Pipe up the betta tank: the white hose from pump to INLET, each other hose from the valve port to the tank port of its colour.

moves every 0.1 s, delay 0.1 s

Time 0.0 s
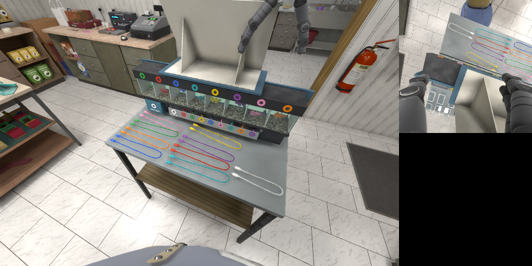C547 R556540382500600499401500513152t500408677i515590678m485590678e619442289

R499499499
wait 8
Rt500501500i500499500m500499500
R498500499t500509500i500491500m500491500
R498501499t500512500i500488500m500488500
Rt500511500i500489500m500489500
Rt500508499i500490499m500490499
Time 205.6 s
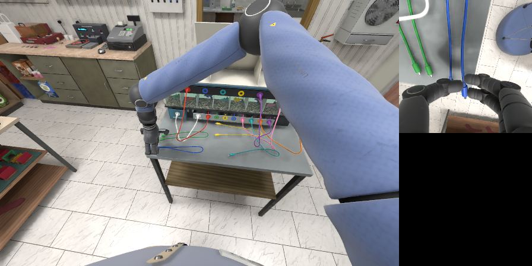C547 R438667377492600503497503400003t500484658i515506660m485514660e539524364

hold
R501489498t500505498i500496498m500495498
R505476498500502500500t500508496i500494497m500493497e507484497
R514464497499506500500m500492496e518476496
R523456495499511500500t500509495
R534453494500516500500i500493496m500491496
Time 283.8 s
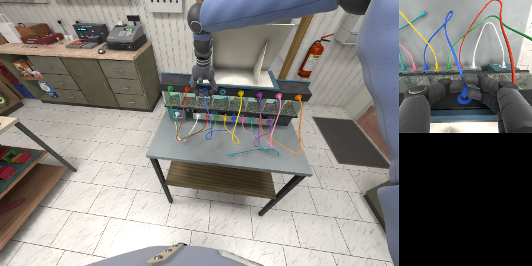C547 R504616431503599512403500523000t500486660i515504660m485513661e585500355

R501498502t500524482i500482487
R501498502500499500500
R501499503t500524482m500478486
R501499505
R501498508
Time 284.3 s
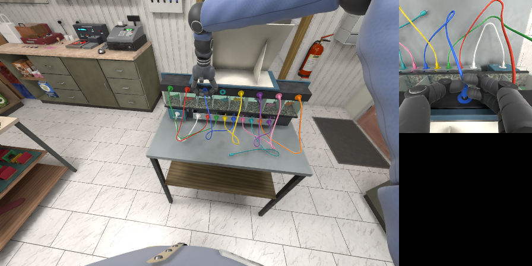C547 R505616432502599511402500521000t500486660i515503660m485513661e586500356

R501498510
R502498512501500500500
R502498512
R501498509
R501498504
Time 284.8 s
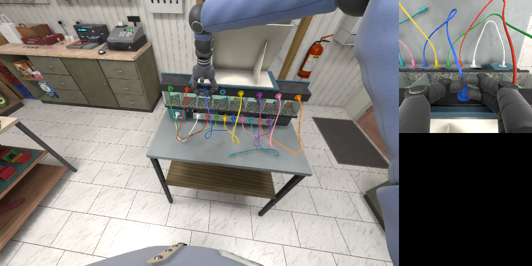C547 R505616434502599513402500518000t500486660i515503660m485513661e585501357

R500498500
hold
R500498500
hold
hold
R500498499t500522484i500484489m500481488
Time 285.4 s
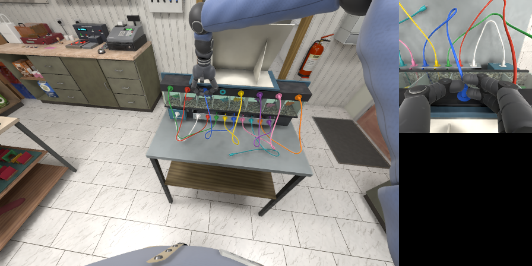C547 R505616432502599513402500519000t500486660i515503660m485513661e586501355

Rt500510492i500497495m500491494
R499498499t500496499i500512499m500503498
Rt500491500i500517500m500508499
Rt500490500i500517500m500509499
R499497499499501500500t500493500i500510501m500509500
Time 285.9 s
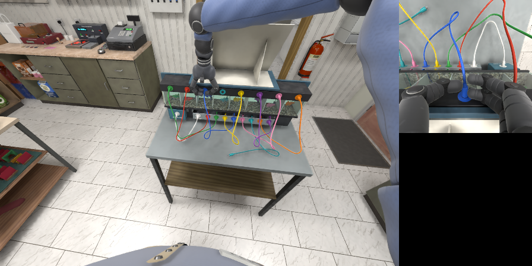C547 R505616432502599513402500520012t500481659i515515660m485516660e586501355

R500490497499500500500t500498499i500503500m500507500e499495498
R503484494499498500500m500505500e503490495
R511483487500492500500t500501500
R519487479500485500500m500499500
R527493470499479500500m500497500
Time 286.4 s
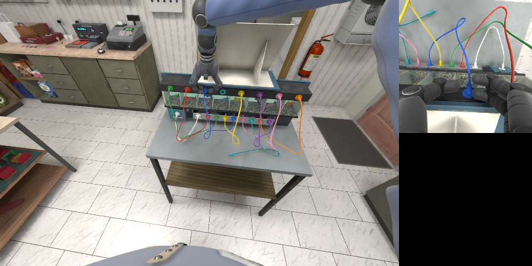C547 R509610428501599513401500510023t500477659i515521660m485525660e590496352

R531500462499475500500
R529502454499473500500e546491477
R525501447499473499500
R520498443499474499500
R518500442499474500500e541495474
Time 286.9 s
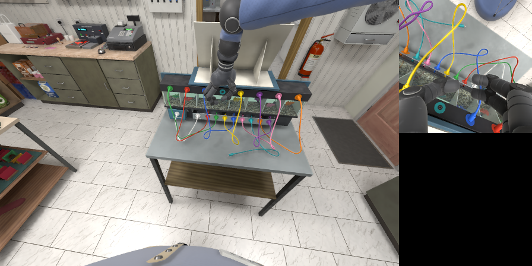C547 R525610401495599511409500458021t500477659i515521660m485522660e618489337

R519501443499474500500e538496474
R521504444499474499500e536499475
R522510447499473499500e534505477
R524518451498471499500e535511479
R527528460498470499500e534518483
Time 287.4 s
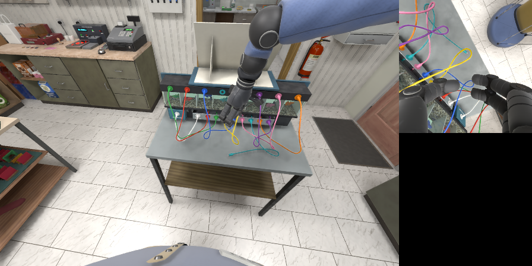C547 R538615372491599507442501418021t500477659i515521660m485522660e638489324

R529536469499470499500e532523486
R530543480499472499500e528527491
R529548490499474499500e522531497
R523552498500475499500e515533504
R518554504500476499500e508533510
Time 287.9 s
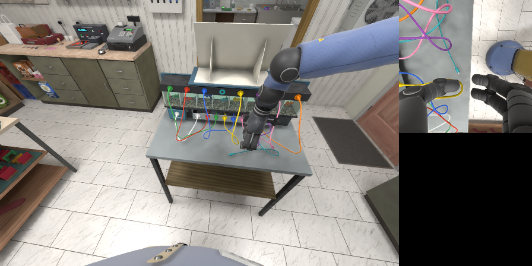C547 R552637362489599501487500401021t500478659i515521660m485522660e649500320

R508554512500477500500e496533519
R498551519500480499500e488534526
R489542522501485499500e488541526
R484531521501489500500e488536522
R485519516501493500500e488523517
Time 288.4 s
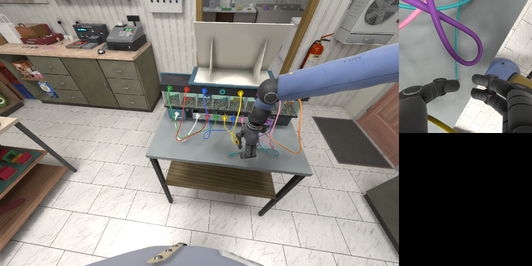C547 R552666371490599496526499403021t500478659i515521660m485522660e644522334

R489510510e490511511
R493503504501499500500e495505505
hold
hold
hold
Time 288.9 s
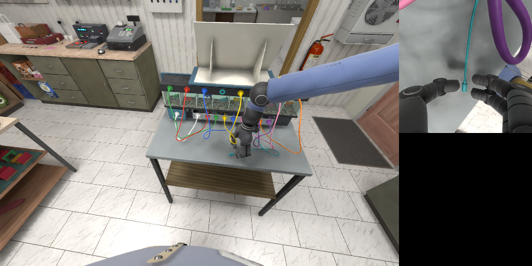C547 R550669375490599497529500404021t500478659i515521660m485522660e641525337

hold
R499499499
R498500499
R495507498
R491514497
R492515497
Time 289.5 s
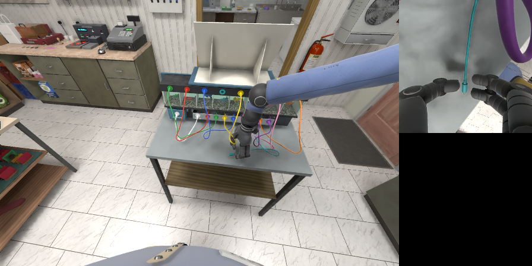C547 R548672374490599497529500404021t500478659i515521660m485522660e641526338

R494512497
R497506498
hold
hold
hold
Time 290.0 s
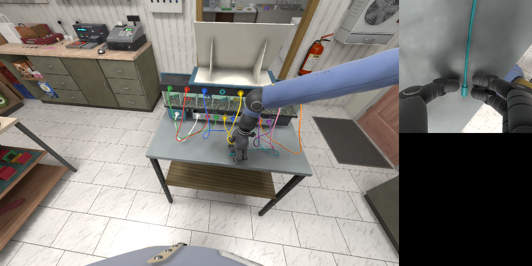C547 R547676374490599497529500404021t500478659i515521660m485522660e639530340

hold
hold
hold
R498499500
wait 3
Rt500504500i500495501m500496501
hold
Rt500504500i500495500m500495500
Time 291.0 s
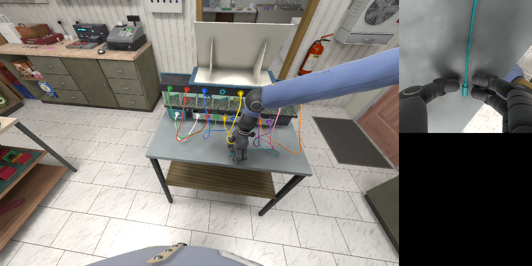C547 R546676374490599497529500404018t500479659i515519660m485520660e639530340

Rt500504500i500494500m500495500
Ri500494500m500495500
Rt500503500i500495500m500495500
Rt500504500i500494500m500495500
Rt500499500i500494500m500500499
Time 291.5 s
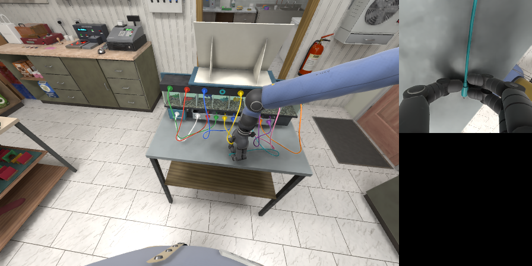C547 R546676374490599497529500404006t500484659i515511661m485514661e639530340

Ri500494499m500500499
Rt500499499i500493499
Rt500503498i500499498m500498499
Rt500505498i500499498m500497499
R499497499
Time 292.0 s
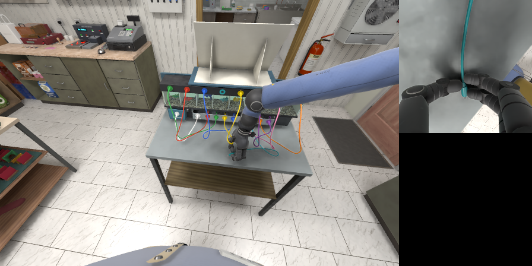C547 R546676374490599497529500404004t500483659i515506660m485514660e639530340

R499494499
R500488499
R501482499
R501480500
R502481501e503487495
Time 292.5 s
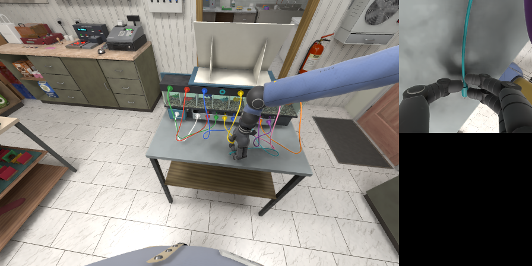C547 R547671374490599497529500404004t500484659i515507660m485514660e640526338

R502486500
R500492500
hold
hold
hold
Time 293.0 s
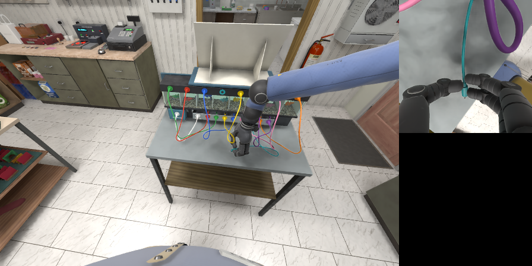C547 R548667374490599497529500404004t500484659i515507660m485514660e641523337

R499490496500501500500t500506497i500496498m500495498
R500480491500502500500t500508495i500494496m500492496
R503475478500506500500t500509495i500493496
R505474467500510500500
R503472465500514501500e520487477
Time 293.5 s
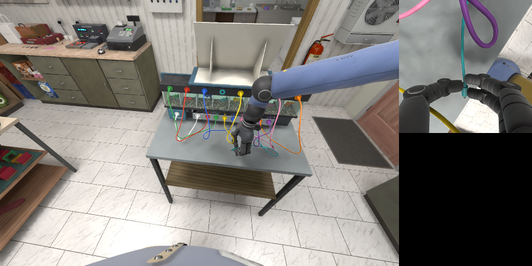C547 R549659368489599498522500403003t500485659i515506660m485514660e647519330

R498467470500518501500t500511494i500492496m500490495
R492457480499523501500t500513493i500491495m500488495
R488447489499528501500t500513492m500488494e504473484
R485445498499530501500t500514491i500490494m500487493e499469487
R483448505499530501500m500486493e493472492
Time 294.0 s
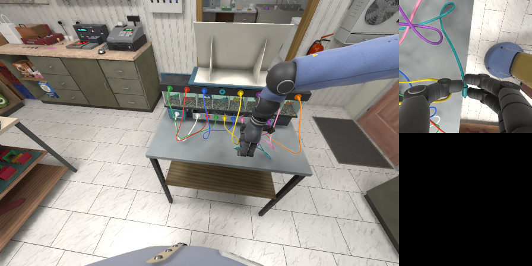C547 R547639357488599503485501401002t500485659i515506660m485514661e651508322

R482456511499530501500t500515491i500490494e489477498
R482464517500530501500i500489493e485481503
R482473523500530500500t500516490m500485492e482485509
R481478528500530500500e479489513
R481484531500530501500e476493516
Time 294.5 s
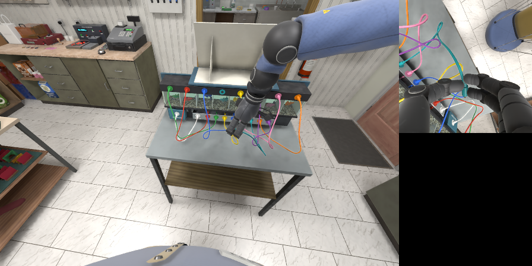C547 R537615367490599510429500430001t500486659i515505660m485514661e640494324

R481488533501530501500t500517489i500488492m500483491e475495518
R482490536501530500500e473498520
R483493539501530500500t500518488i500487492e471500521
R485496544501530500500e470503522
R488499549502529500500t500519487m500482490e470506522
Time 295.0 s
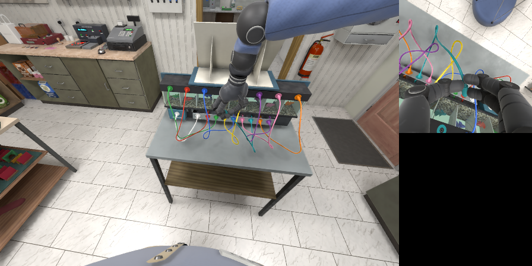C547 R528611387497599514402500480001t500486659i515505660m485514661e624492336

R494504553502525500500e473512522
R500508554502521500500e477514520
R503508549502514500500e480513517
R503507540501508499500e484511513
R502503529
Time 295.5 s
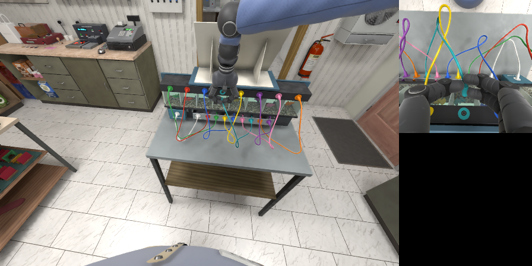C547 R528614415503599514402500519001t500486659i515505660m485514661e611497345

R501501518502501500500
R501500508t500518488m500483491
Rt500516490i500489493m500484492
Rt500513492i500491495m500487494
Rt500510494i500494496m500489495
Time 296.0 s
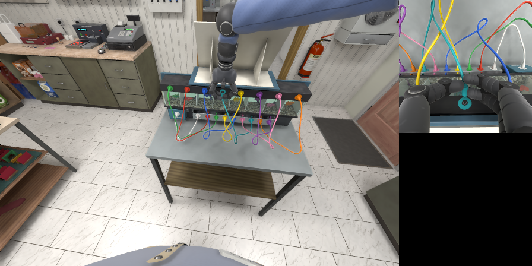C547 R528615423503599516402500522001t500486660i515505660m485514661e610498346

hold
Ri500493496
hold
hold
hold
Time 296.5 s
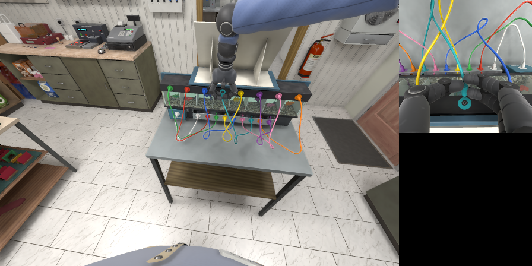C547 R528615423503599516402500522001t500485660i515505661m485513662e610498346

R500498504501499499500
R501497509502498499500
R501498509
R500500506
R499500504
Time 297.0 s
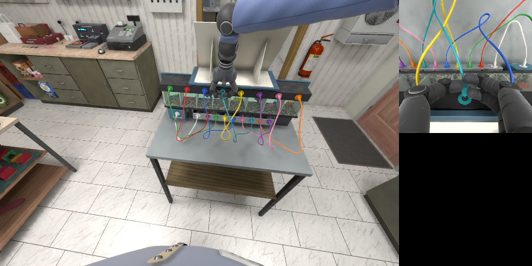C547 R529615426504598518402500520001t500485660i515505661m485513662e609499347

R499499503
R499498502t500511493i500492495
Rt500513492i500491495m500488494
Rt500515491i500490494m500486493
Rt500516489i500488492m500485491
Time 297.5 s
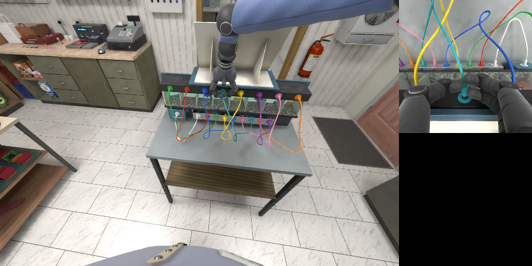C547 R529616428504598518402500520001t500485660i515505661m485513661e608499348

Rt500518488i500487492m500483491
Rt500520487i500486491m500482490
Rt500522484i500484489m500480488
R499498501500499500500t500524482i500482487m500478486
hold
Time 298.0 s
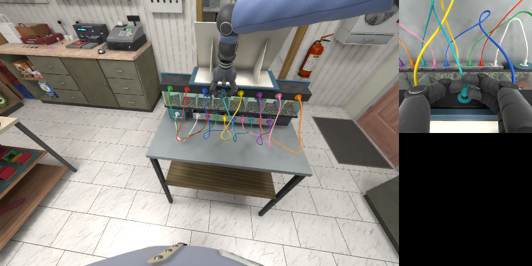C547 R529616428503598518402500519000t500486660i515504660m485513661e609499348

R500498502500499500500
R500498503
R500498505m500477486
R500498508
R500498510
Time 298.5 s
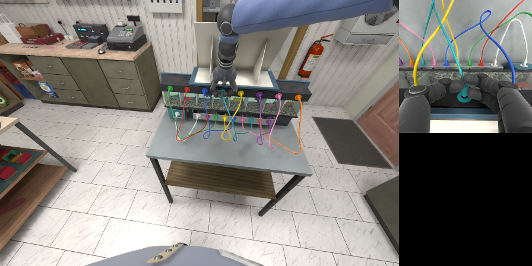C547 R530616429503598517402500518000t500486660i515504660m485513661e608500348

R501498512501500500500
R501498509
hold
R500498504e498498500
R499498500
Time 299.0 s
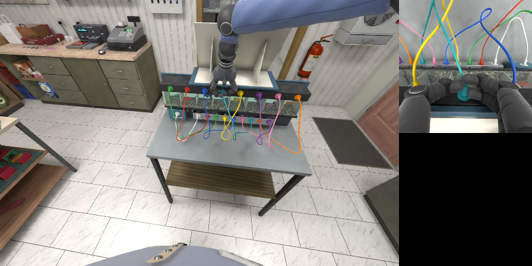C547 R530616431503598518402500517000t500486660i515504660m485513661e608500349

hold
R499498500
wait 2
R499498499t500522484i500485489m500480488
Rt500511492i500498495m500491493
Rt500497498i500512499m500503497
Rt500491500i500517500m500508499
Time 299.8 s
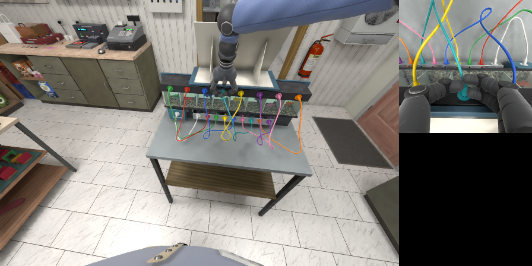C547 R530616429503598518402500518001t500486660i515505660m485513661e608499347

Rt500490500i500516501m500508499
R498496498t500493500i500510501m500508500
R498490496t500498499i500503500m500506500
R498481492
R497471482499499500500t500501500i500499500
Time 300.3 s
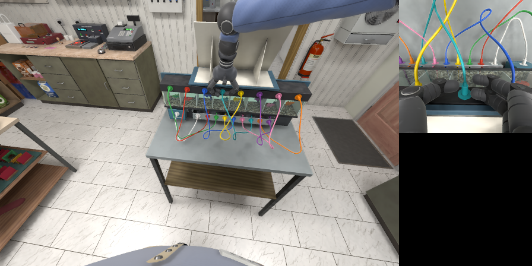C547 R530613428503598518402500518023t500477658i515522660m485523660e609497346

R495464472m500499500e506479487
R494458463498499500500m500497500e507475483
R493459459497499500500e508477483
R495474473
hold
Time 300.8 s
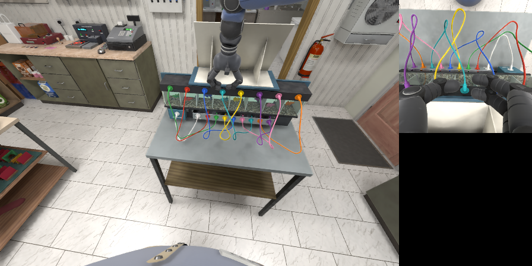C547 R527593412502599516401500516021t500478659i515521660m485521660e614485338

R498500500
hold
hold
hold
R499497497
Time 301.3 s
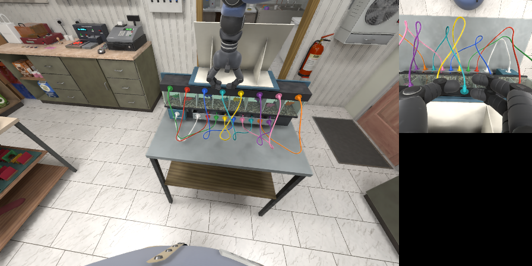C547 R527593411502599515401500516021t500478659i515521660m485521660e613485337

R499497497
R498498498
hold
hold
hold
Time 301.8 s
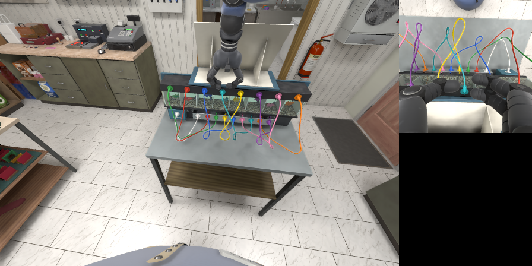C547 R527593411502599515401500516021t500478659i515521660m485521660e613484337

R497477482499499500500t500493500i500506500m500506500
R495456466498498500500t500486501i500515502m500515502
R494450460497499500500t500484508i500522515m500522515e506474478
R493456462497499500500t500475518i500520516m500521516e503475479
R494467472497499500500t500473516i500521513m500522513e500475480
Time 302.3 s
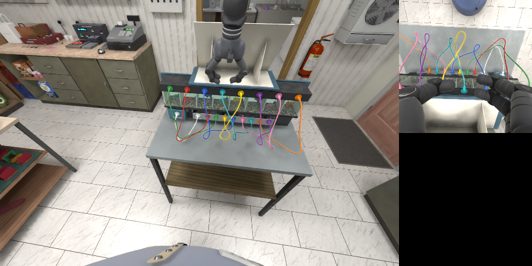C547 R525576398502599513401500515053t500463663i515539669m485538669e616473328

R496478482t500480509i500517506m500517506e496476482
R497489490e497485489
R498496496
Ri500502500
hold
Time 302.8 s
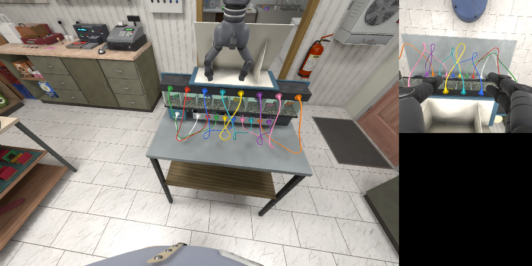C547 R524568391501599511401500514097t500439677i515559678m485559678e615466323

R499498498
hold
hold
hold
hold
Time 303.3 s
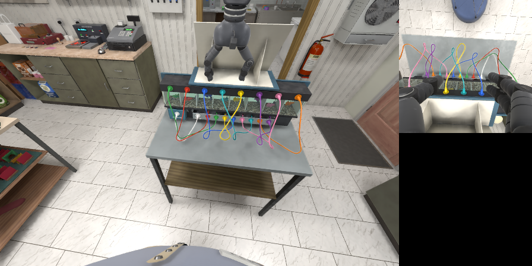C547 R524568391501599510401500514097t500439676i515559678m485559678e615466323

hold
R498500500
R498500501
hold
R499499499
hold
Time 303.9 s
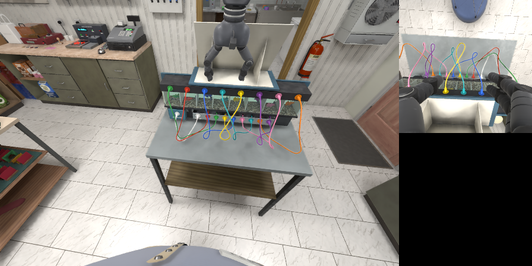C547 R524568391501599510401500514097t500439676i515559678m485559678e614466323

hold
hold
hold
hold
hold
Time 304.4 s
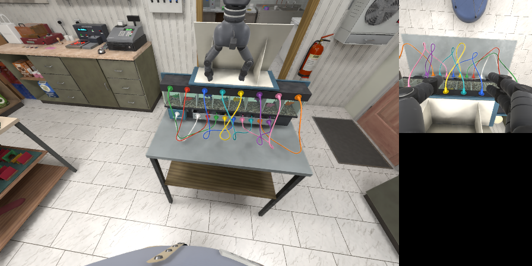C547 R524568391501599510401500514097t500439676i515559678m485559678e615466323

hold
hold
hold
hold
hold
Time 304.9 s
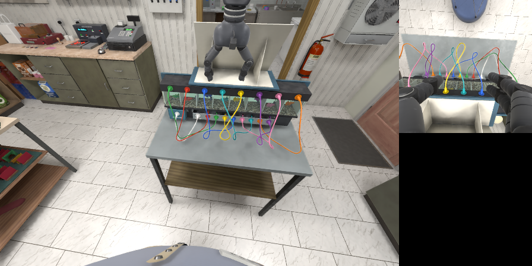C547 R524568391501599510401500514097t500439676i515559678m485559678e615466323

done
